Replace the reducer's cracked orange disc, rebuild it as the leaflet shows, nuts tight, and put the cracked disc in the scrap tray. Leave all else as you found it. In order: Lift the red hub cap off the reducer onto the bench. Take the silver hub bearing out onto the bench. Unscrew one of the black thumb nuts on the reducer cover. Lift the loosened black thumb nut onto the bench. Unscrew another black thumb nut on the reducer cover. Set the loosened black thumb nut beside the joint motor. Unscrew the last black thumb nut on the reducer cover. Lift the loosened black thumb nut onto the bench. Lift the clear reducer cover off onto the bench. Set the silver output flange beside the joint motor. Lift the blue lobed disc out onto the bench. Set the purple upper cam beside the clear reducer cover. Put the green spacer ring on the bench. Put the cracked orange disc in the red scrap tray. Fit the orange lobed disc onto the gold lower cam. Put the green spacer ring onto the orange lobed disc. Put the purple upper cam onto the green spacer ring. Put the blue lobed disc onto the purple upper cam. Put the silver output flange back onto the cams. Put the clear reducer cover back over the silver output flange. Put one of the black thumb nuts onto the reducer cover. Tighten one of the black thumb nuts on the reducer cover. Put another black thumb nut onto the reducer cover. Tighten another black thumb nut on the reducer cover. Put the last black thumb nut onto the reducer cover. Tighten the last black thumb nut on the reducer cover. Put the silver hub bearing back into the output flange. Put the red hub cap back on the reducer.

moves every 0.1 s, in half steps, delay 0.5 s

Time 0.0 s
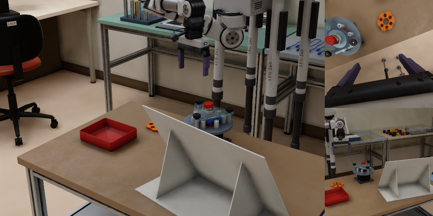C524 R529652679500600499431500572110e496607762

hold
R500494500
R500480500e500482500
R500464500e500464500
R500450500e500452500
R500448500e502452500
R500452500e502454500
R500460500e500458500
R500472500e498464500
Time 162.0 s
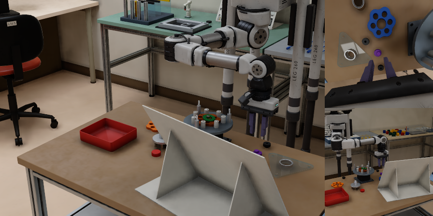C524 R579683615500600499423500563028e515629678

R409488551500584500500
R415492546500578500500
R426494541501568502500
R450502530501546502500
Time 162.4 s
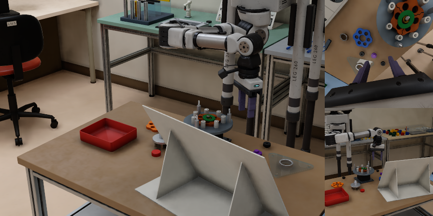C524 R568668621500600499477501597053e510620690

R471514518501526502500
R487532506503510505500
R494544502507502507500
R498550501510500510500
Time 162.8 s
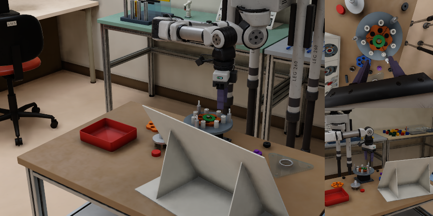C524 R549665631500600499536501593053e504619709

R497546502508500512500
R497530502
hold
hold
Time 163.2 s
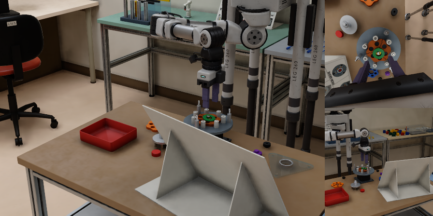C524 R542668636498600500557501582053e502618716

hold
R500502500
R500506500
R498514501
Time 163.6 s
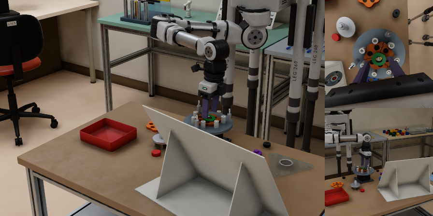C524 R541677636492600505557500582053e503619712

R498518501
R498514501
R500506500
hold
R502500499502500499460
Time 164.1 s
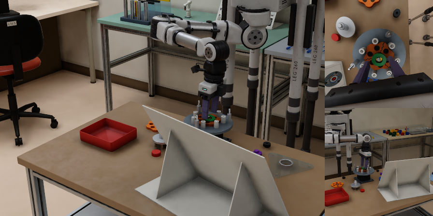C524 R541677636492600505557501582053e503620712

R500500500502500499460
R500500500500500500460
R500500500498500501460
R500500500500500500490
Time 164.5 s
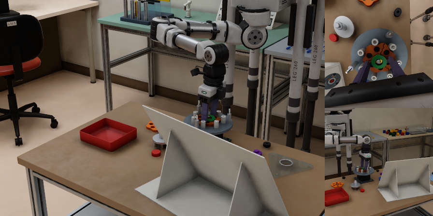C524 R541680636492600505557500582053e503621712

R500500500500500500490
R500500500500500500490
hold
hold
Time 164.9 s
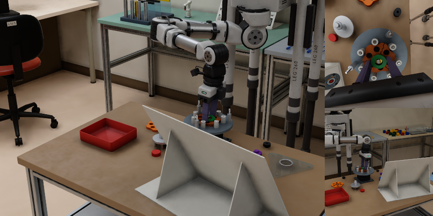C524 R541680636492600506557500582043e503621712

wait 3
R500492500499500498500
R502484499497500495500
R502472499494500492500
R503466498493500490500
R502468499494500492500
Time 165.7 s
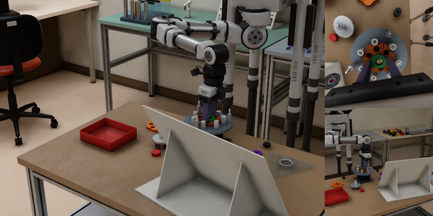C524 R541680636492600505557500583043e503621712

R502478499495500493500
R502488499
hold
R500500500
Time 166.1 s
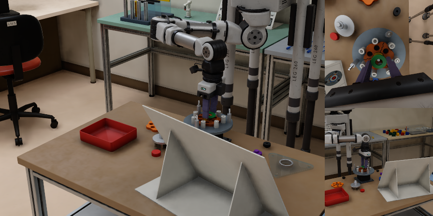C524 R541676636496600502556500583043e502621714

hold
R500498500
R509482499
R523468499
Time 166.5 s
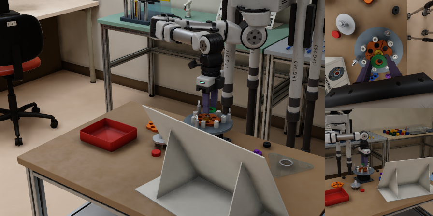C524 R541672636500600500556500583043e502620716

R550472499
R574488498
R594502496
R600512497
R593536497e515512437
R578562497e512528443
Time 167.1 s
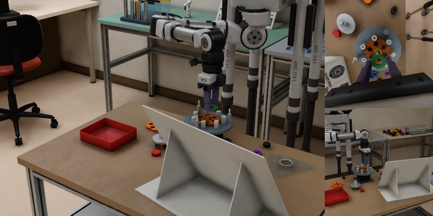C524 R543669636500600500557500582043e502619715

R557584498e510540454
R540594499e506548467
R532598500
R529596500
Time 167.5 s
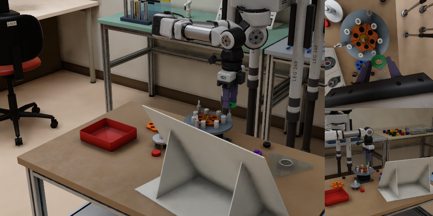C524 R561668635499600500556501583043e505616705

R520582501
R510564500
R504544499
R502528499
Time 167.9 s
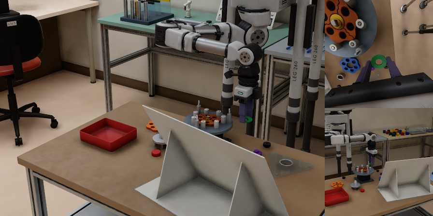C524 R573683634500600500556500583042e507623695

R500512500
hold
hold
R500502500500500500514
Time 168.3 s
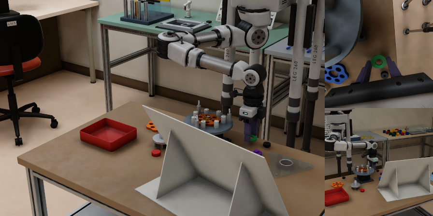C524 R578700634500600500556500583042e509631691

hold
hold
hold
hold
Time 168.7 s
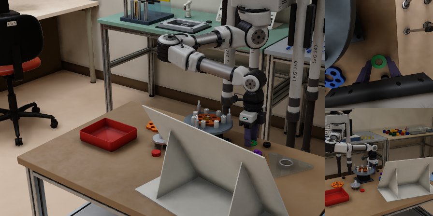C524 R578704634500600499556501583043e509633690

hold
hold
hold
R500474500500502500500
R499448498500506500539
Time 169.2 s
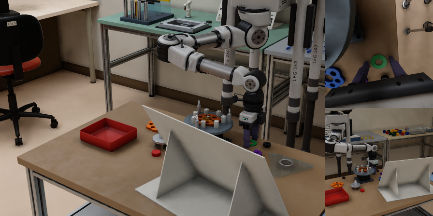C524 R578704634500600499556501583057e509633690

R494418499500510500500
R490404500500514500500
R478394500500520500500
R468396500500526500500e493452529
R448406499500530500500e491460540
R428422498500530500500
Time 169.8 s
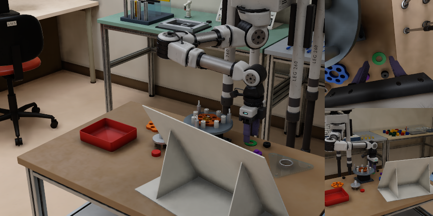C524 R578697634500600499559501581057e509631691

R407450498502530499500
R395474499502530499500
R394492498500526500500
R404502498501522502500
